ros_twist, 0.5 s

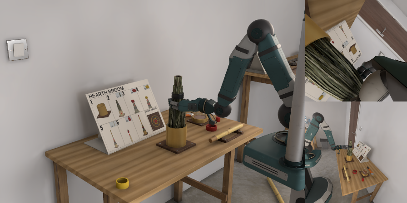R 555 159 231, 96 -27 0, 27 96 1, 56, tips 15 12 124, 21 85 125, 4 80 125. Base. Camera -625 1170 719, 77 -56 -30, -59 -81 0

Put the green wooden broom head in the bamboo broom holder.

twist: {linear: {x: 0.000, y: 0.001, z: -0.126}, angular: {x: 0.00, y: 0.00, z: 0.00}}
gripper: {position: 0.041}
thumb: {thumb_x: 0.000, thumb_y: 0.000, thumb_z: 0.000}
index: {index_x: 0.000, index_y: 0.000, index_z: 0.000}
middle: {middle_x: 0.000, middle_y: 0.000, middle_z: 0.000}
cmd_vel: {linear: {x: 0.000, y: 0.000}, angular: {z: 0.000}}
